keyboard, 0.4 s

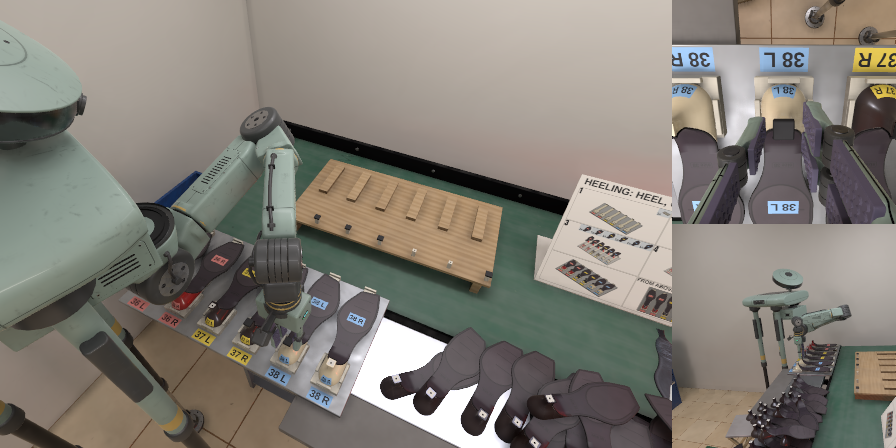R -74 669 344, -1 100 0, -90 0 43, 29. Base. Camera 783, 2 70 71, 100 -3 0

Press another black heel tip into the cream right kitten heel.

> d6 r11 w2 q1 z3
